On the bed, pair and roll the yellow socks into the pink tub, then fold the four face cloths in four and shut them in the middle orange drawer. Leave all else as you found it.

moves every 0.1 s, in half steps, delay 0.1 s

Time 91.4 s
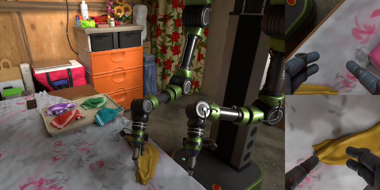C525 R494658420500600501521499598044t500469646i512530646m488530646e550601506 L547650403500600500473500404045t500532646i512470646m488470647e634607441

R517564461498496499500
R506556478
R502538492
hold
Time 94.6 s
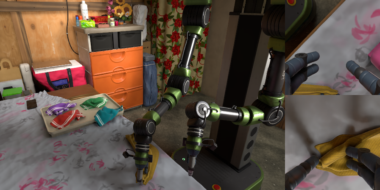C525 R497676415501600507519493598044t500469646i512530646m488530646e546597498 L547650403500600500473500404045t500532646i512470646m488470647e634607441

hold
R501506503
Ri500500501
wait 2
R501504505t500505500i500495500m500495500
hold
R502504508i500494500
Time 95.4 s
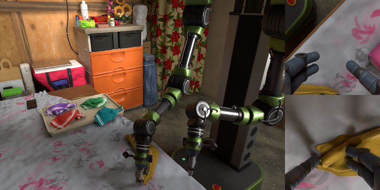C525 R496676415501600507519493598040t500471646i512529647m488528646e546597498 L547650403500600500473500404045t500532646i512470646m488470647e634607441

R502502508t500505500m500496500
R504502509t500505500i500494500m500496500
R502502508t500505500m500496500
R502502508t500505500i500495500m500496500
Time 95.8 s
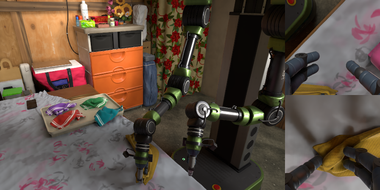C525 R497676416501600507519493598030t500477645i512525647m488523646e546598499 L547650403500600500473500404045t500532646i512470646m488470647e634607441

R502504508t500505500i500495500m500496500
R502504508t500505500i500495500m500496500
R502504508t500505500i500495500m500496500
R502502508t500505500i500495500m500496500
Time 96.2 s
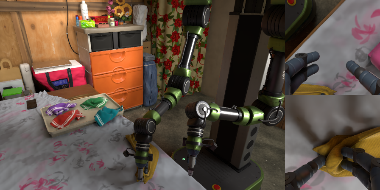C525 R497676417501600508519492598021t500482646i512521647m488520646e547598500 L547650403500600500473500404045t500532646i512470646m488470647e634607441

R502502508t500505500i500495500m500496500
R502502508t500505500i500495500m500496500
R502504508t500505500i500495500m500496500
Rt500505500i500495500m500496500
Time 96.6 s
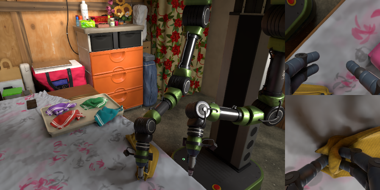C525 R497676418501600508519492598011t500488646i512517646m488516646e547599501 L547650403500600500473500404045t500532646i512470646m488470647e634607441

R501502505t500506500i500495500m500496500
Rt500506499i500495500m500495500
Rt500506499i500495500m500495500
Rt500507499i500498500m500495500
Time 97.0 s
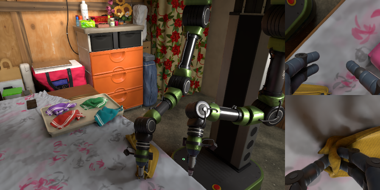C525 R497675419501600508519492598004t500493646i512515647m488512647e547599501 L547650403500600500473500404045t500532646i512470646m488470647e634607441

Ri500499500m500494500
R502504501m500494499
Rt500503499m500497499
Rt500513493i500490496m500489495
Rt500523487i500482493m500481491
R500498500t500529481i500476490m500475488
R502496501495500501500t500527482m500476488
R501494503489500503500
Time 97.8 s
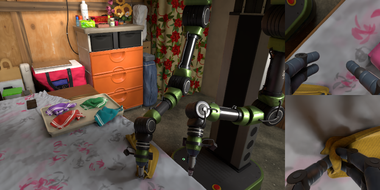C525 R497675419501600507519492598000t500497645i512512646m488511647e547599501 L547650403500600500473500404045t500532646i512470646m488470647e634607441

R503488507481500505500
R503482507474500505500
R503478507471498506500
R502478508466498505500
